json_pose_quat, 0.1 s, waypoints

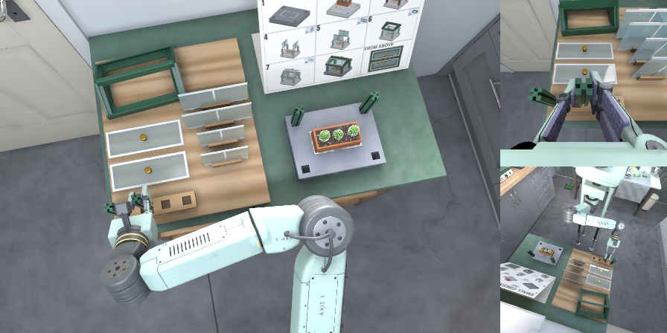R 661 321 147, 71 9 -70, 11 -99 -1, 19. Base. Camera 519 84 1035, 22 -2 -98, -8 -100 1
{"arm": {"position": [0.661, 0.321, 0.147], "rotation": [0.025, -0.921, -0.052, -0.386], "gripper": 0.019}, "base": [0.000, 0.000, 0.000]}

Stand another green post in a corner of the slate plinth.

{"arm": {"position": [0.668, 0.280, 0.147], "rotation": [0.019, -0.921, -0.046, -0.385], "gripper": 0.010}}
